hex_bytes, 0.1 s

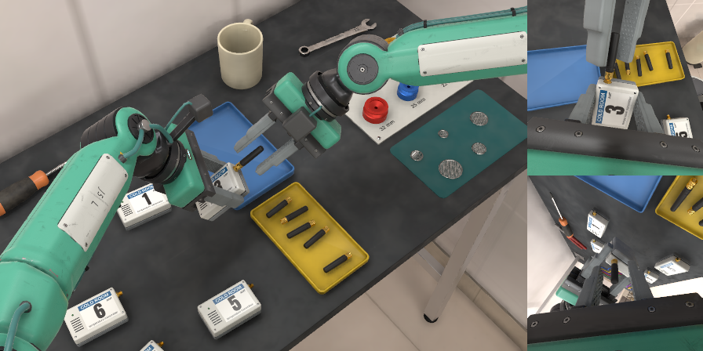R -17 792 577, -73 64 -25, 67 58 -46, 35. L -55 828 551, 61 77 21, 33 0 -95, 49. Camera 1788, 0 83 56, 100 0 0

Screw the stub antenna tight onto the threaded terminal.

8057FA8048088067EBFF8800800800800800800AC3
